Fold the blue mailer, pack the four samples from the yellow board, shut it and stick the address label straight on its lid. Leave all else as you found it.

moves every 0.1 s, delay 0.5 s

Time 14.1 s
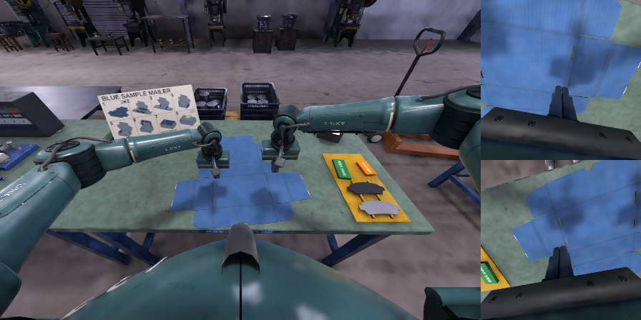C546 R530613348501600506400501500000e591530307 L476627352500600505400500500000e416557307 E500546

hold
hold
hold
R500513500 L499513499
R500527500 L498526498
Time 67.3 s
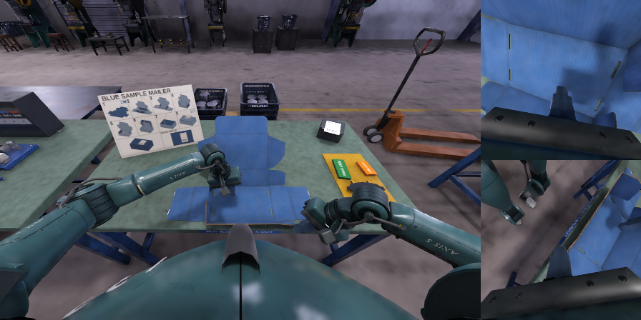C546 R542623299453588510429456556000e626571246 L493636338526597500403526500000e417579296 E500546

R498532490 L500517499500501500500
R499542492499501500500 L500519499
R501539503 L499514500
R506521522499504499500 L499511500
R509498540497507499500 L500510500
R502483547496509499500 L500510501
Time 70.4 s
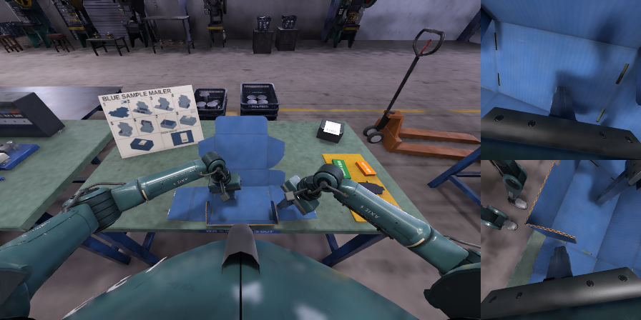C546 R537632323457590510443464574000e611586263 L493643338526597500403526501000e418582295 E500546

R511504549501499509500
R501503549501500504500
R483506537
R472510522
R479507505504499497500
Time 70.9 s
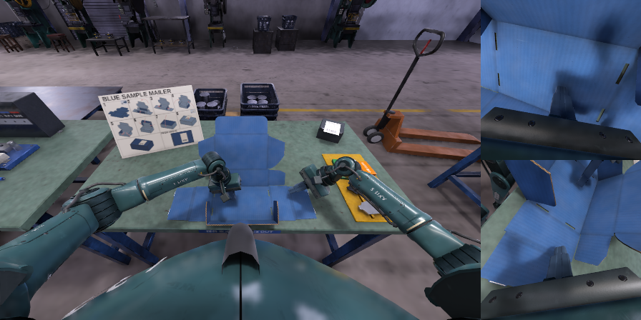C546 R550636344434575511451447569000e608587267 L493644338526597500403526501000e418582295 E500546

R490500492507497496500
R498497484509497495500
R500495485509497496500
R501497490506498498500
hold
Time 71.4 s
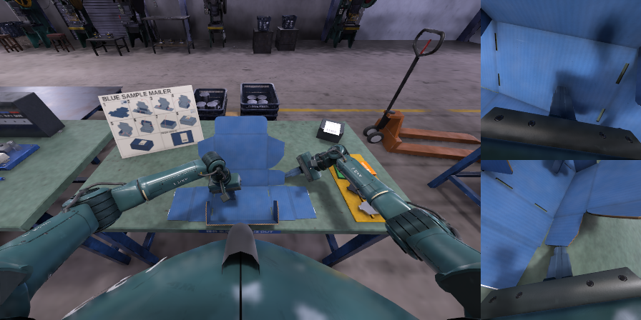C546 R548638364428568511455441567000e594586285 L493644338526597500403526501000e418582295 E500546

hold
hold
hold
hold
R500502502
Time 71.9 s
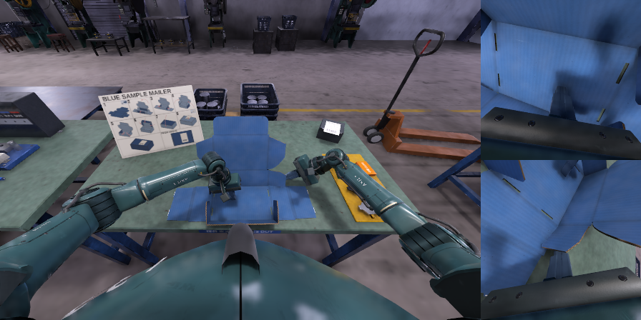C546 R546636358431571518448436557000e600588276 L493644338526597500403526501000e418582295 E500546

hold
hold
hold
R497498494505498496500
R493495486510496493500
R490492481513495492500
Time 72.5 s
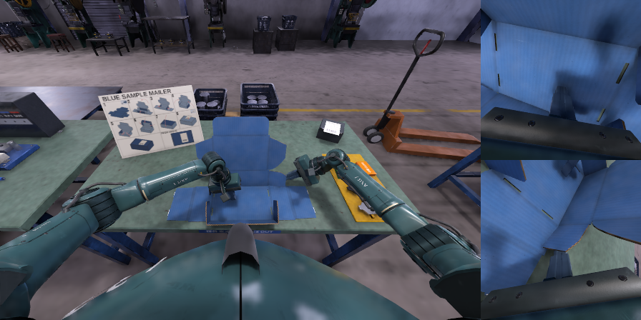C546 R546636358431570518448435556000e600588276 L493644338526597500403526501000e418582295 E500546

R489492482513495492500
R487494486512495491500
R485497489510495490500e503502493
R483498491510494490500e499504495
R480499491510494490500
R472502494509495490500
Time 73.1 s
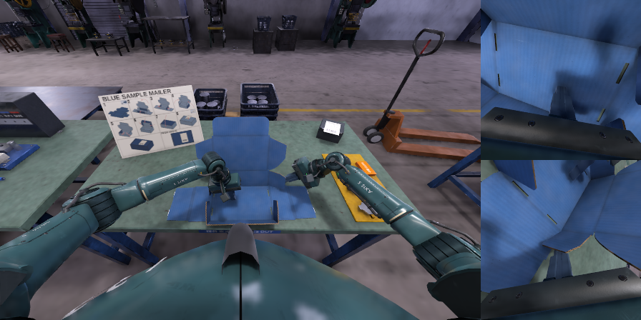C546 R543633353436573524441434546000e605588271 L493644338526597500403526501000e418582295 E500546

R464505498508496489500
R465510505506497489500
R472512510504498491500
R480513514502498494500
R486513516501499496500
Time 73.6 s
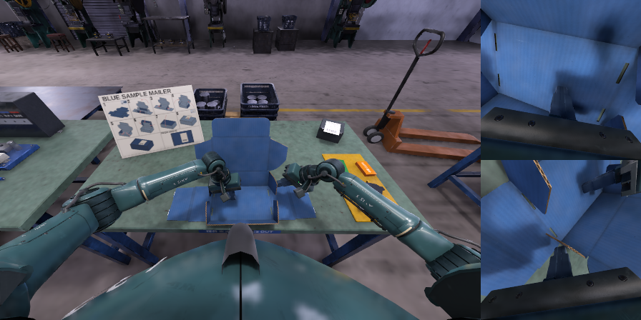C546 R535631346447578534426438526000e607589266 L493644338526597500403526501000e418582295 E500546

R492510516
R496506513500500500500
R500503508
R502500502
R508494489499500502500
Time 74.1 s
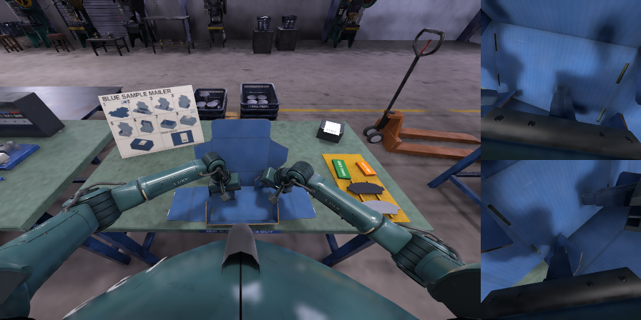C546 R519635349458582539415449516000e595593274 L493644338526597500403526501000e418582295 E500546

R517488479498501504500e523498480
R529486479496502508500e532494475
R537487487495503511500
R533492498494503511500
R524498505493503509500
